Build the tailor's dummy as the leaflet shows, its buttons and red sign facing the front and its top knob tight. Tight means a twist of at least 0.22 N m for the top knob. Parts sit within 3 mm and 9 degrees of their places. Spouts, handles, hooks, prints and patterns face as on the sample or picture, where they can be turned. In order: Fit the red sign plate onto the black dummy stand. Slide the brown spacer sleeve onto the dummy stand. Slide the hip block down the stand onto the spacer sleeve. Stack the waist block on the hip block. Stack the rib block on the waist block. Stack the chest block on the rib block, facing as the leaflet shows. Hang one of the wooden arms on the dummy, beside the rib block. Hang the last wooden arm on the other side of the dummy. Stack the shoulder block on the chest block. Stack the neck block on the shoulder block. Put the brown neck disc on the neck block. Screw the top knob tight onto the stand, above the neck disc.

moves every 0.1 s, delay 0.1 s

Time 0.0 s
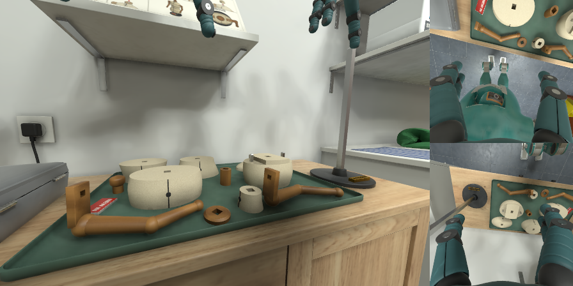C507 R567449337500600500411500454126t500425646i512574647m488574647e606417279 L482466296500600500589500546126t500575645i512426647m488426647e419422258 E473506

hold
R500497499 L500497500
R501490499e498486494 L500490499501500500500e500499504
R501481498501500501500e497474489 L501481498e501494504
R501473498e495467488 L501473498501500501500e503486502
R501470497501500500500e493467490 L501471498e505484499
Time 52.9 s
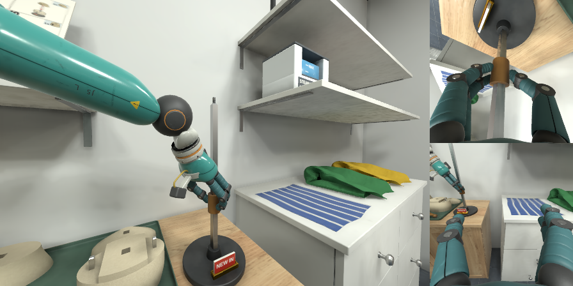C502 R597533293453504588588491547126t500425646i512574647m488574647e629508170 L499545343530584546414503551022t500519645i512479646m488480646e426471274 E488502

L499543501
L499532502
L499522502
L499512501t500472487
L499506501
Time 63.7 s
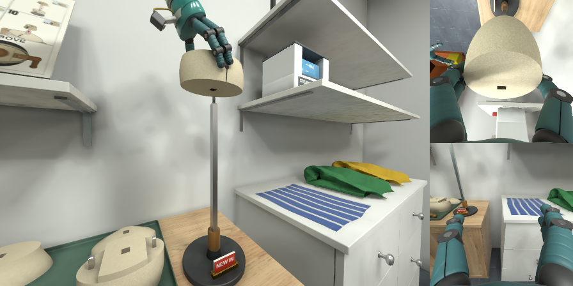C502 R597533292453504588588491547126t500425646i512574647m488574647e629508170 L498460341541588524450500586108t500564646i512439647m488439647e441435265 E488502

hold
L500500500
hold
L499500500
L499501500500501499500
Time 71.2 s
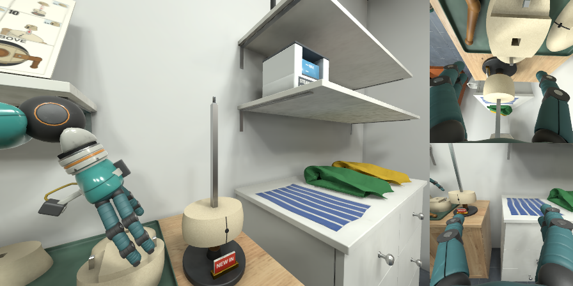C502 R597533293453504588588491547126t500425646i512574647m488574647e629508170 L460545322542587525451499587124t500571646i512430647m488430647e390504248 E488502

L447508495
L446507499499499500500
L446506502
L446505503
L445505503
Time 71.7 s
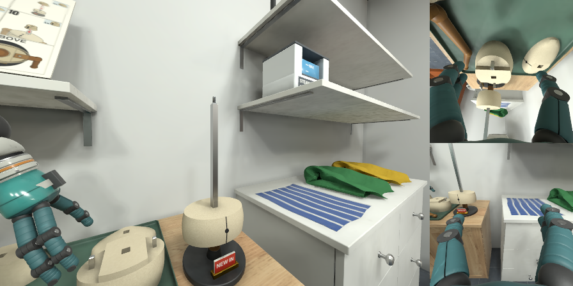C502 R597533293453504588588491547126t500425646i512574647m488574647e629508170 L429549320542587524450500587124t500571646i512430647m488430647e379502234 E488502

L445505504
L446506505
L447506506
L448505508501499500500
L451507510
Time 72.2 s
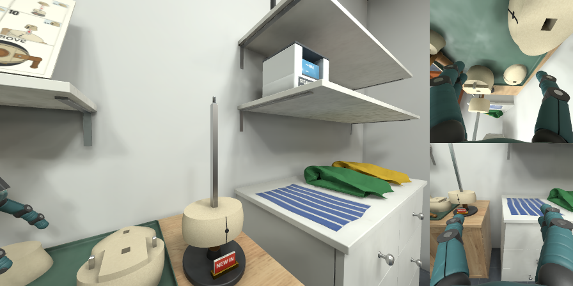C502 R597533293453504588588491547126t500425646i512574647m488574647e629508170 L402552322542587524450500587124t500571646i512430647m488430647e378501233 E488502

L459508509500499501500
L469509508
L481508505500499501500
L491507503
hold
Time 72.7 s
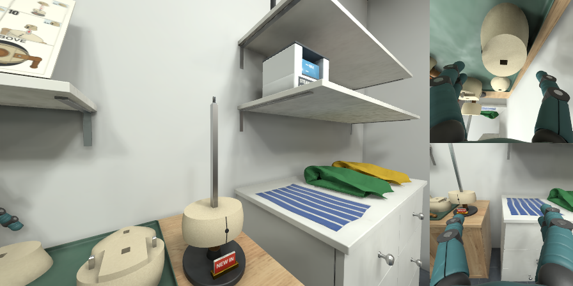C502 R597533293453504588588491547126t500425646i512574647m488574647e629508170 L383556326542587525449500586124t500571646i512430647m488430647e383500241 E488502

hold
L500500500
hold
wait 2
L500503500t500495500i500505500m500505500
L501508501500501500500
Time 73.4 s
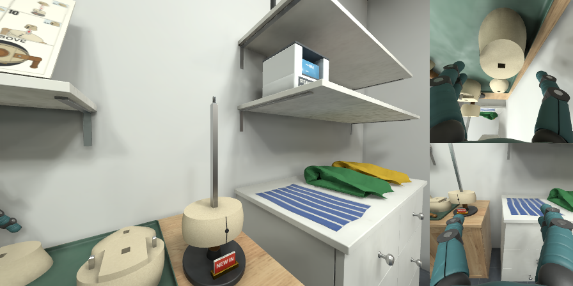C502 R597533293453504588588491547126t500425646i512574647m488574647e629508170 L382557326541588525449499586124t500571646i512430647m488430647e383500241 E488502

L501514501m500505500
L501518501t500497500i500504500m500505500
L501519500i500504500m500505500
L501517500t500498500i500504500m500505500
L499511500t500497500i500504500m500505500
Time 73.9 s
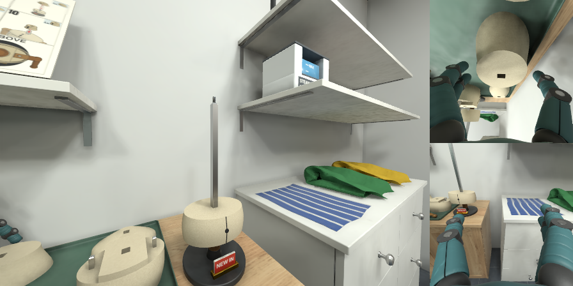C502 R597533293453504588588491547126t500425646i512574647m488574647e629508170 L382564326542588525450499586110t500565646i512437647m488439647e386503243 E488502

L500506501i500504500m500505500
Lt500497500i500504500m500505500
L500500500t500497499i500504500m500505500
Lt500496499i500504500m500505500
Lt500496500i500504500m500505500
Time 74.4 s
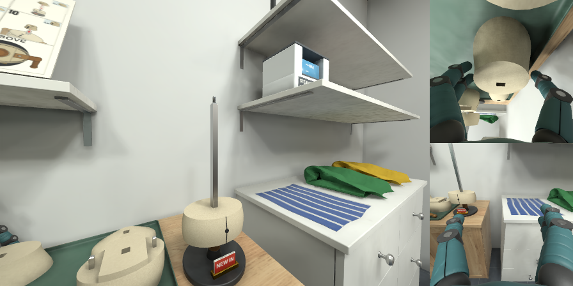C502 R597533293453504588588491547126t500425646i512574647m488574647e629508170 L382567327541588525450499586099t500561646i512443647m488446647e387504244 E488502

L500500500t500496500i500505500m500505500
Lt500496500i500505500m500501500
Lt500496500i500505500m500499500
Lt500501500i500505500
Lt500493500m500506500
Lt500479500i500515500m500517500
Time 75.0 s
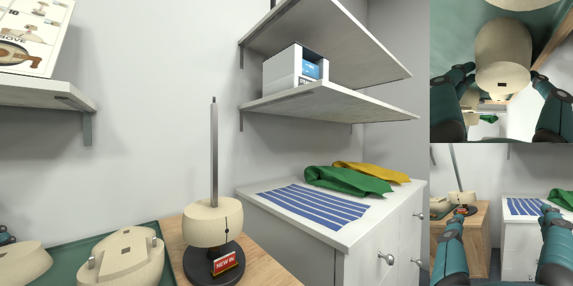C502 R597533293453504588588491547126t500425646i512574647m488574647e629508170 L382567327541588525450499586091t500557645i512449647m488449647e387504244 E488502

Lt500465497i500525499m500527498
L500497500t500463495i500528497m500528497
L500494499t500461494i500530496m500530496
L502488495m500530496
L504485489
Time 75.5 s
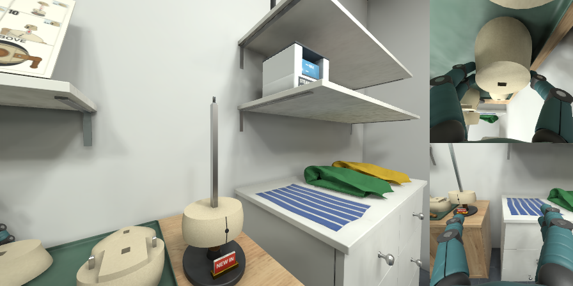C502 R597533293453504588588491547126t500425646i512574647m488574647e629508170 L383565326541588525450499586085t500554645i512450647m488452647e385503242 E488502

L507483478
L511484467
L515485458
L517487452
L517486450499501500500
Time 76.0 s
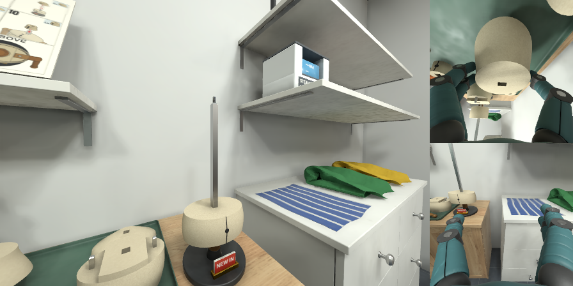C502 R597533293453504588588491547126t500425646i512574647m488574647e629508170 L388558310541588525449499586085t500554645i512450647m488452647e374501224 E488502

L516484450e485481451
L515482451500501499500
L513480450
L512479451
L511479452
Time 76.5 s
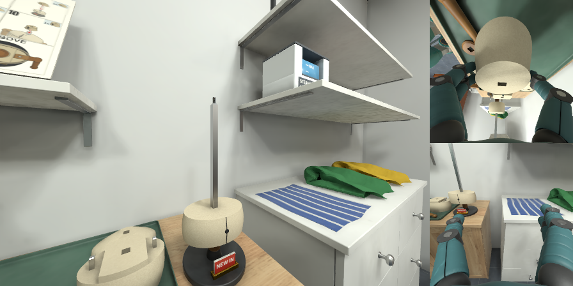C502 R597534293453504588588491547126t500425646i512574647m488574647e629508170 L396549283541588525450499586085t500553645i512450647m488452647e367488197 E488502

L510480455
L511481459499501499500
L512481460499502499500e530412492
L511480457e538417492
L508478457501499500500
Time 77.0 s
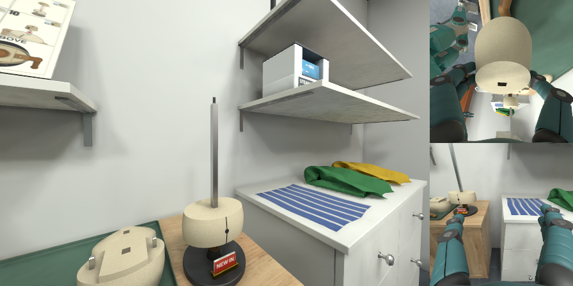C502 R597533293453505588588491547126t500425646i512574647m488574647e629508170 L402538260542588523451500587085t500554645i512450647m488452647e374451183 E488502

L508479460
L507485469
L505491480
L503495490
L501498496
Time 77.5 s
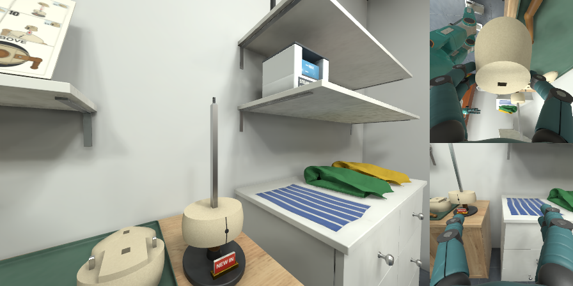C502 R597533293453504588588491547126t500425646i512574647m488574647e629508170 L406530243542587525450499586085t500554645i512450647m488452647e390429175 E488502

L500499499
hold
hold
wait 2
B504505503
B510513508
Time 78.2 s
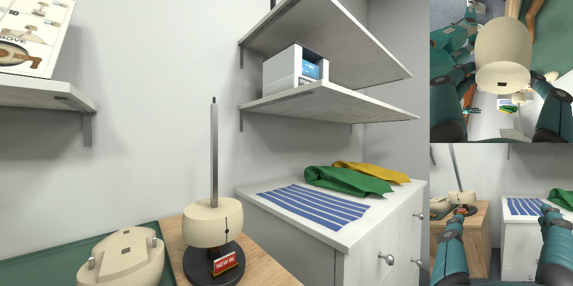C502 R597533293453504588588491547126t500425646i512574647m488574647e629508170 L406530243542587524450500587085t500554645i512450647m488452647e391428174 E488502

B516522513
B519526515
B519525514
B515520512
B508511507
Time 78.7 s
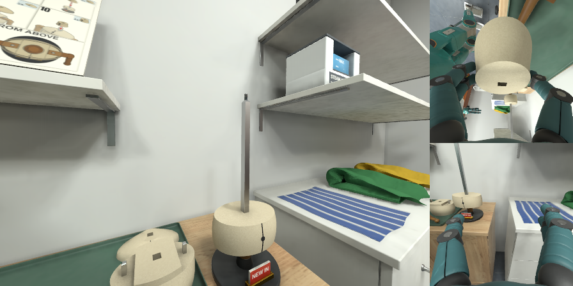C502 R597533293453505588588491547126t500425646i512574647m488574647e631508169 L406530243542587524450500587085t500554645i512450647m488452647e393428174 E488502

hold
hold
hold
hold
hold
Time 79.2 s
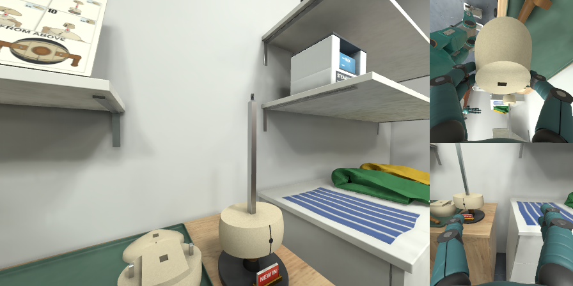C502 R597533293453504588588491547126t500425646i512574647m488574647e629508170 L406530243542587524450500587085t500554645i512450647m488452647e391428174 E488502

hold
hold
hold
hold
L502496504502500499500
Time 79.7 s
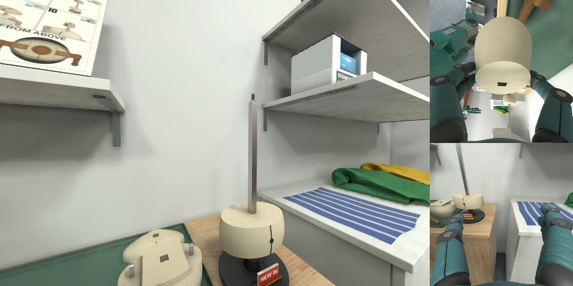C502 R597533293453504588588491547126t500425646i512574647m488574647e629508170 L406530243542587524450500587085t500554645i512450647m488452647e391428174 E488502

L506492508503499497500
L513486515505499495500
L519481522508499493500
L524476528509499491500
L526472532509499489500
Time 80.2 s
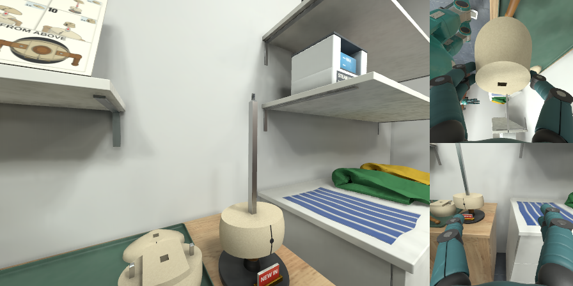C502 R597533293453504588588491547126t500425646i512574647m488574647e629508170 L412523251548581533448496586085t500554645i512450647m488452647e390430172 E488502

L528470533507500489500
L529470533506501489500
L530470532504502489500
L531470530502503490500
L532474526500504492500e472541522
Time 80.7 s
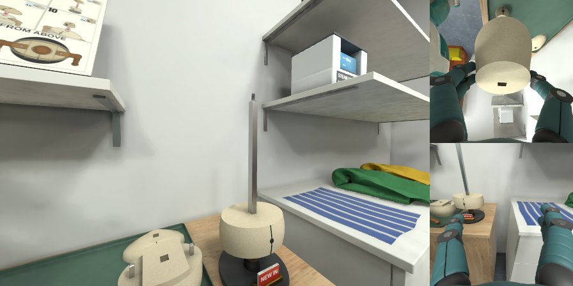C502 R597533293453504588588491547126t500425646i512574647m488574647e629508170 L430505270565565539450498586085t500554645i512450647m488452647e380441178 E488502

L531476523499505495500e465563528
L531476523498504497500e468575542
L534476523498503498500e480570557
L537477524497502499500e494551568
L541473524497503502500e506526572
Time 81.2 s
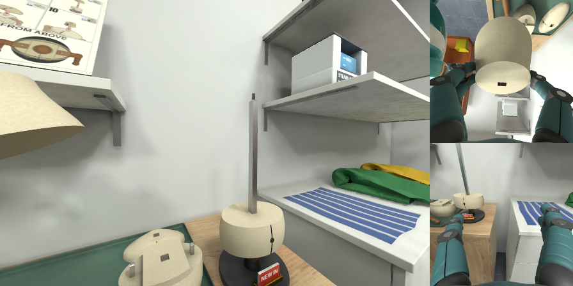C502 R597533293453505588588491547126t500425646i512574647m488574647e629508170 L446493281571562532457503590085t500554645i512450647m488452647e367469195 E488502

L543474524496502503500
L543474523496502503500
L542473523497502504500
L542472523498501504500
L543472523498500505500
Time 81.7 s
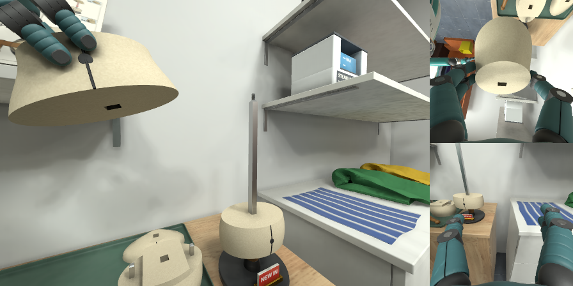C502 R597534293453504588588491547126t500425646i512574647m488574647e629508170 L471478295567570524460507592085t500554645i512450647m488452647e379471238 E488502

L543473523498500505500
L542473523498500505500
L542473523499500505500
L542474524499500505500
L541478527499499506500
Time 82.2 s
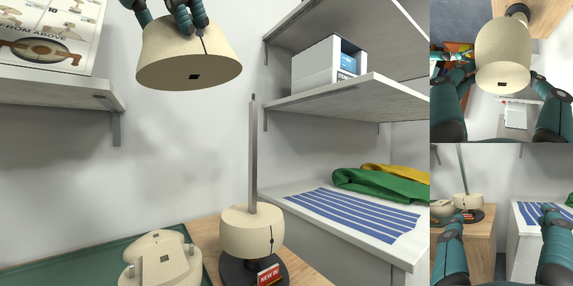C502 R597534293453504588588491547126t500425646i512574647m488574647e629508170 L491466306560577521460506592085t500554645i512450647m488452647e398459257 E488502

L539482531499498506500
L538487534500498506500
L536491537500498507500
L534494538501497507500
L530496535501497506500
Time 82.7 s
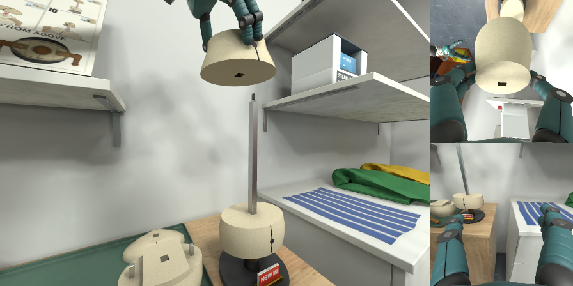C502 R597534293453504588588491547126t500425646i512574647m488574647e629508170 L512459324549584521457503590085t500554645i512450647m488452647e429446268 E488502

L523500528501498504500
L515502519501498503500
L507503510
L502502504
hold
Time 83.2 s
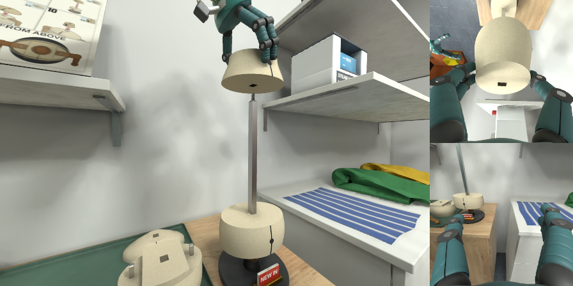C502 R597534293453504588588491547126t500425646i512574647m488574647e629508170 L521459335543587523454499589085t500554645i512450647m488452647e454442268 E488502

hold
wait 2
L500500500
L500501501
hold
hold
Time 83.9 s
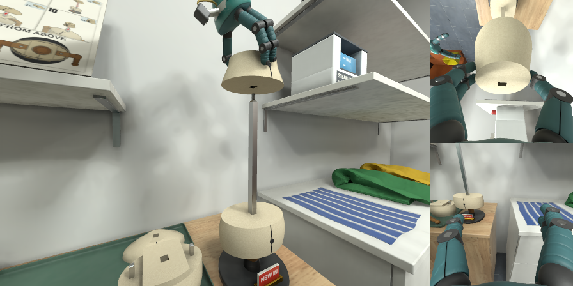C502 R597534293453504588588491547126t500425646i512574647m488574647e629508170 L521460335543587523454499589085t500554645i512450647m488452647e454442269 E488502

hold
L500500499
L500502499500500501500
L500505499
L500508499500501501500
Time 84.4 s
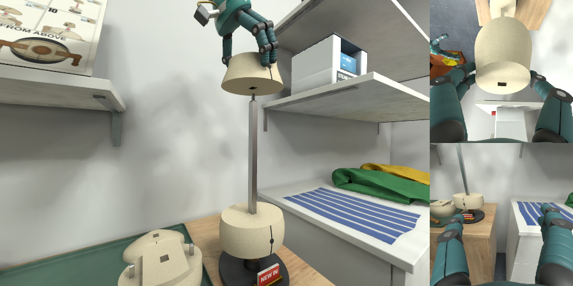C502 R597534293453504588588491547126t500425646i512574647m488574647e629508170 L521461335542588523454499589085t500554645i512450647m488452647e454442269 E488502

L500510500
L500510500
L500511500
L499512500
L499515500
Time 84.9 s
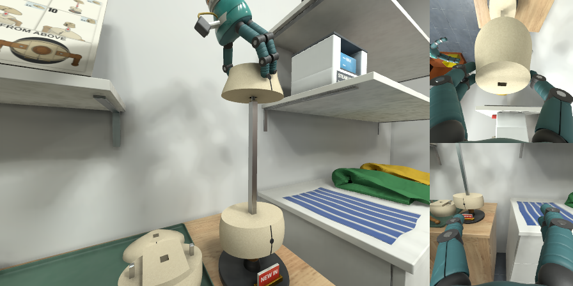C502 R597534293453504588588491547126t500425646i512574647m488574647e629508170 L521467335542588523455499589085t500554645i512450647m488452647e451445270 E488502

L500518500
L500525500
L500532501
L499539501
L499544501
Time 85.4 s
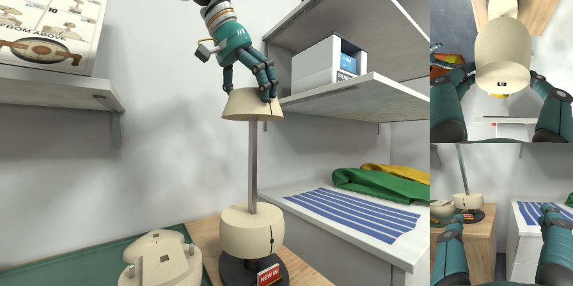C502 R597534293453504588588491547126t500425646i512574647m488574647e629508170 L521480335542588523455499589085t500553645i512450647m488451647e445452273 E488502

L499548501
L500549501
L499549501
L499548501
L499548501
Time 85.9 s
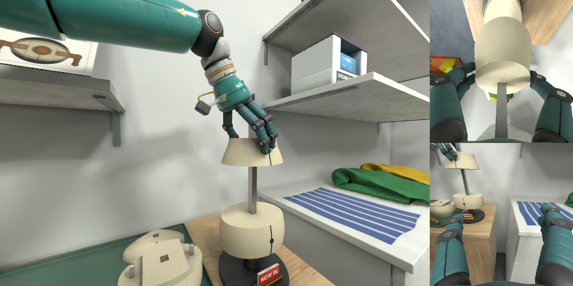C502 R597534293453504588588491547126t500425646i512574647m488574647e629508170 L521506335543588522455499589085t500553645i512450647m488451647e438465275 E488502

L499548502
L499546502
L499541501
L499531501
L499520502
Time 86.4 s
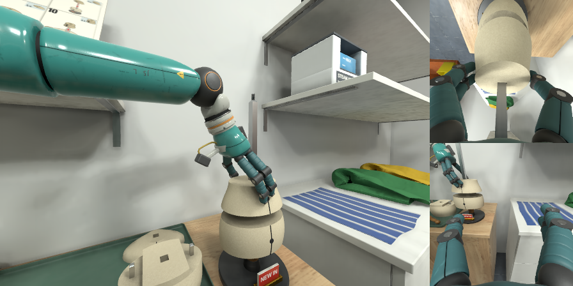C502 R597534293453504588588491547126t500425646i512574647m488574647e629508170 L521531335543588522455499589085t500553645i512450647m488451647e436480276 E488502

L499511502
L499505502
hold
L499501502
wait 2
L499501502500499501500t500480500i500516500m500516500
L499500502t500499500i500500501m500500501
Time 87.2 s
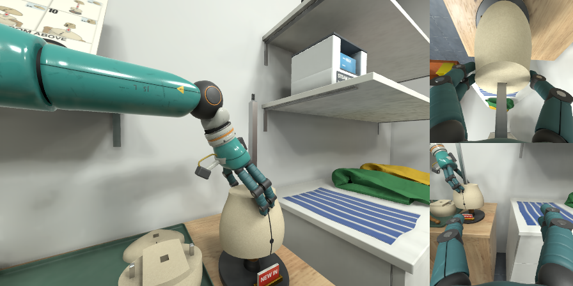C502 R597534293453504588588491547126t500425646i512574647m488574647e629508170 L521533335543588522455499589085t500553645i512450646m488451647e436482276 E488502

Lt500502500i500499500m500499500
Lt500503500i500498500m500498500
Lt500504500i500498500m500498500
Lt500507500i500494500m500494500
Lt500504500i500494500m500494500
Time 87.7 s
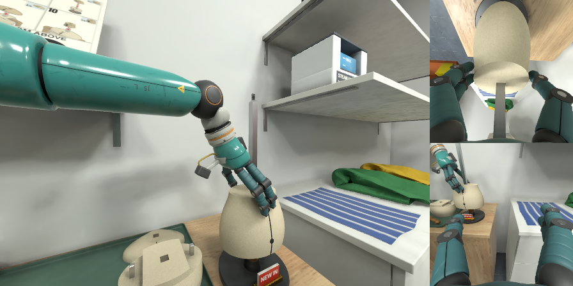C502 R597534293453504588588491547126t500425646i512574647m488574647e629508170 L520533335542588523455499589094t500557645i512445647m488446647e436482276 E488502

hold
Lt500499500i500499500m500499500
Li500501500
L501499499
L501499498
Li500501500
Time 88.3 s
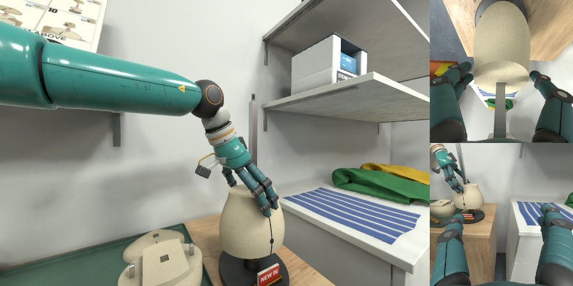C502 R597534293453504588588491547126t500425646i512574647m488574647e629508170 L521533335542588523455499589100t500559645i512441647m488442647e436481276 E488502

hold
hold
Le500509500
Le501519499
Le503524499
L500500500e505524498
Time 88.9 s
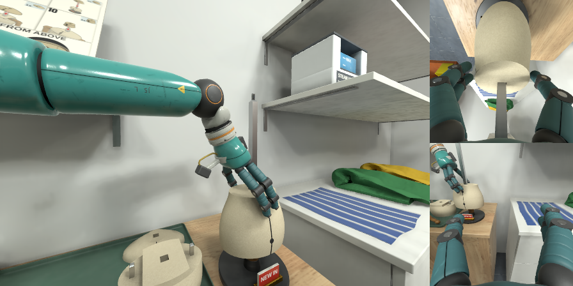C502 R597533293453504588588491547126t500425646i512574647m488574647e629508170 L521533335542588523455499589100t500559645i512442647m488442647e437488276 E488502

Le507525497
Le508525496
L500501500e509523496
Le506515498
hold
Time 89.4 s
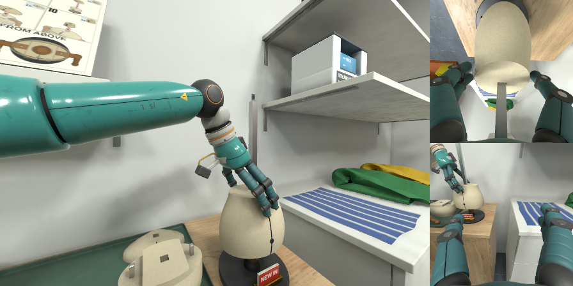C502 R597534293453504588588491547126t500425646i512574647m488574647e629508170 L521533335542588523455499589100t500559645i512442647m488442647e440499274 E488502

hold
hold
hold
L498498500t500504500i500496500m500496500
L495495498500501499500t500510500i500490500m500490500
L490491495
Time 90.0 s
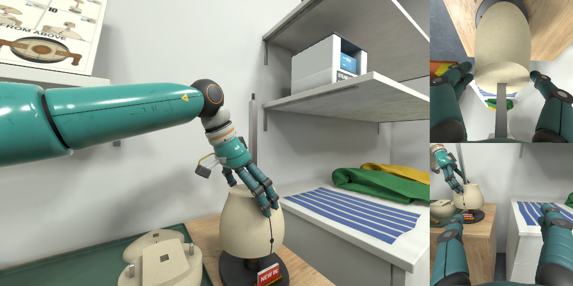C502 R597533293453504588588491547126t500425646i512574647m488574647e629508170 L521533335542588523455499589102t500560645i512441647m488441647e440499274 E488502

L486488492
L479485488
L473486484
L469493479
L467502475
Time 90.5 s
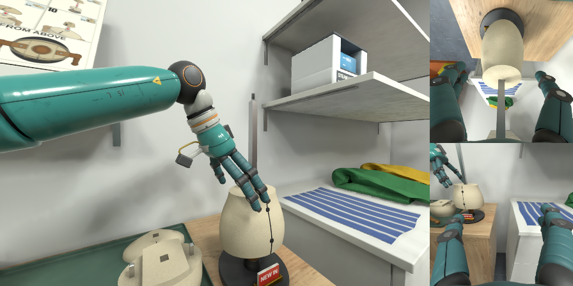C502 R597533293453504588588491547126t500425646i512574647m488574647e629508170 L510526328543587523455499589120t500569645i512432647m488432647e426500271 E488502

L465513474
L463520475
L460523479
L457522485
L453521489
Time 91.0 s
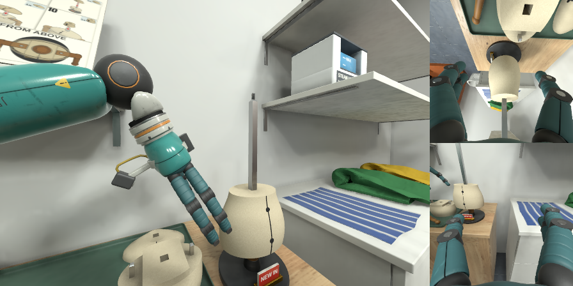C502 R597533293453504588588491547126t500425646i512574647m488574647e629508170 L492533317543587523455499589120t500570645i512432647m488432647e409507262 E488502

L452520491
L451518492
L450517493e472507468
L449514494
L449512495
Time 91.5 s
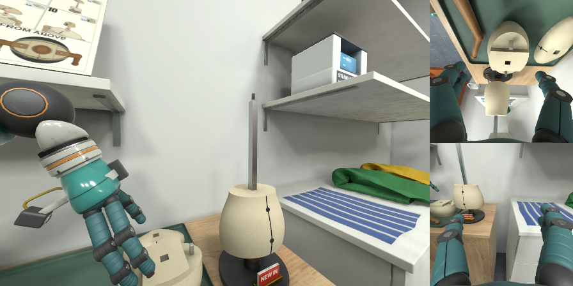C502 R597533293453504588588491547126t500425646i512574647m488574647e629508170 L466543312543587523455499589120t500570645i512432647m488432647e392512245 E488502

L448509496
L447506497
L447505498
L447505498
L447505498499500501500
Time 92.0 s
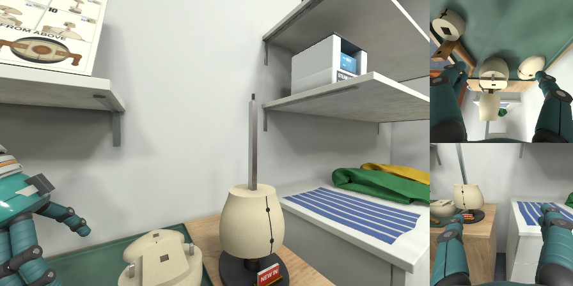C502 R597533293453504588588491547126t500425646i512574647m488574647e629508170 L438548309544587523455499589120t500570645i512432647m488432647e380510230 E488502

L447504498
L447505499
L447504499
L447504499
L447504499500500500500
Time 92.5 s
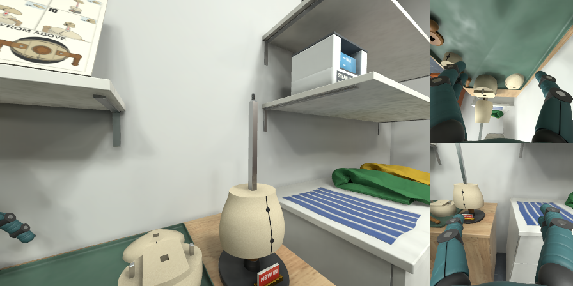C502 R597533293453504588588491547126t500425646i512574647m488574647e629508170 L406551308543588522455500589120t500570645i512432647m488432647e374505221 E488502

L447504500
L447504500
L448505500500499500500
L451506499
L460508499
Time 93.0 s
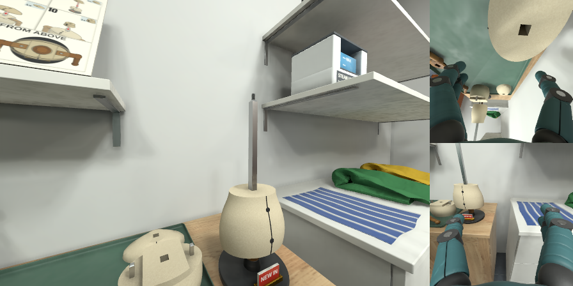C502 R597533293453504588588491547126t500425646i512574647m488574647e629508170 L380553308544587522455500589120t500570645i512432647m488432647e374503223 E488502

L470508500
L482507500
L492506500
L497504500
hold
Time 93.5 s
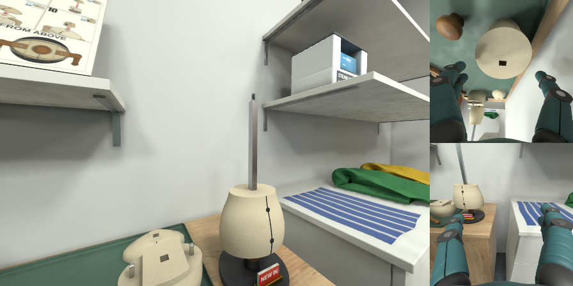C502 R597533293453504588588491547126t500425646i512574647m488574647e629508170 L366557307543587522455500589120t500570645i512432647m488432647e377502229 E488502

hold
hold
L500503500
L500507500
L500514499500501500500
L499518500
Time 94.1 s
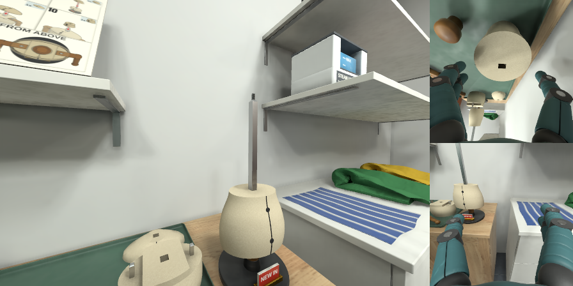C502 R597533293453504588588491547126t500425646i512574647m488574647e629508170 L366558308543588522455500589120t500570645i512432647m488432647e377502229 E488502

L500518500
L500515501
L500510500
L500505500
L500502500
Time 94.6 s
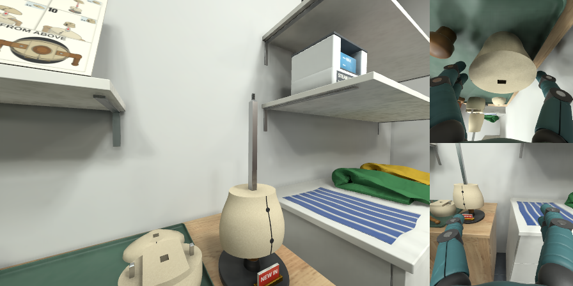C502 R597533293453504588588491547126t500425646i512574647m488574647e629508170 L366567307543588522455500590120t500570645i512432647m488432647e379506231 E488502

hold
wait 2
Lt500494500i500505500m500505500
hold
Lt500495500i500505500m500505500
Lt500497500i500505500m500504500
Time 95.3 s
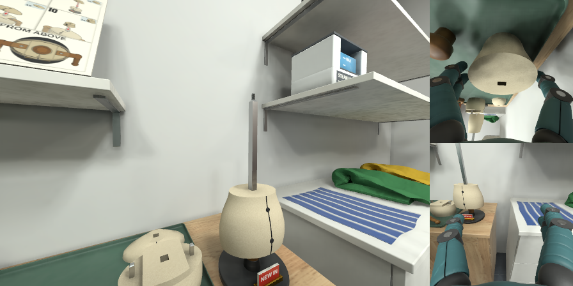C502 R597533293453504588588491547126t500425646i512574647m488574647e629508170 L366567307543588522455500589110t500564645i512437647m488437647e379506231 E488502

Li500505500m500504500
Lt500498500i500505500m500504500
Lt500498500i500505500m500504500
Lt500497500i500505500m500505500
Lt500497500i500505500m500505500
Lt500497500i500505500m500505500
